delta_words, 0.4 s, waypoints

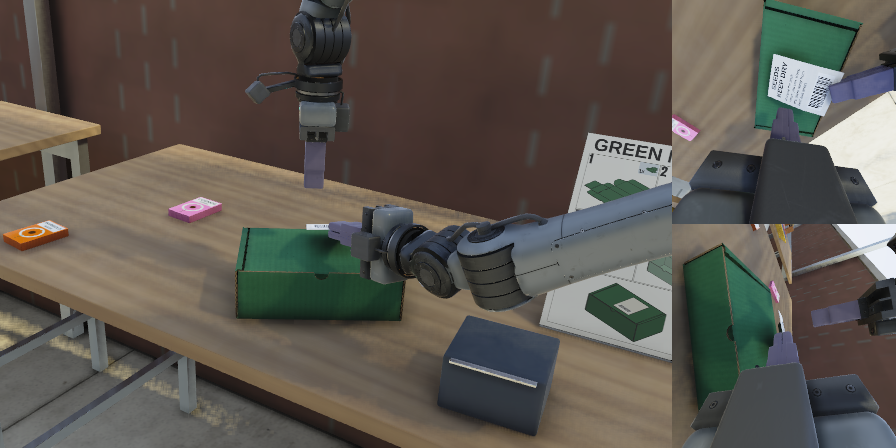R 27 389 900, -60 17 78, -1 -98 21, 0. L -16 340 975, -1 100 0, 6 0 -100, 0. Base. Camera 525, 2 39 92, 100 -5 0

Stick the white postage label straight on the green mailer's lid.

R right 5 down 30 away 2 ccw 1 close 1 L right 27 down 55 away 18 tipaway 0 open 1 B500500500
